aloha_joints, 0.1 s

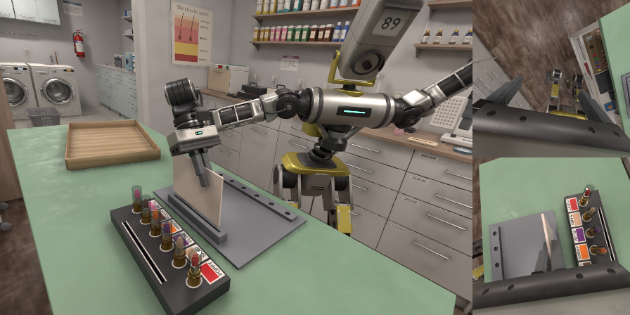R joints -5 69 33 98 -87 94 -38, 396 -471 141, 41 34 -85, 64 -76 0, 4. L joints -17 136 46 110 138 -92 46, 337 222 305, 0 0 -100, 0 -100 0, 110. Torso joints 327. Base. Camera 884 -457 398, -92 9 -37, 6 99 9
[-0.289, 2.371, 0.795, 1.915, 2.405, -1.598, 0.802, 1.00, -0.084, 1.212, 0.579, 1.707, -1.523, 1.648, -0.658, 0.03, 0.327, 0.000, 0.000, 0.000]

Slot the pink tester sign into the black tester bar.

[-0.290, 2.372, 0.795, 1.915, 2.405, -1.598, 0.802, 1.00, 0.019, 1.370, 0.463, 1.608, -1.403, 1.621, -0.658, 0.00, 0.327, 0.000, 0.000, 0.000]
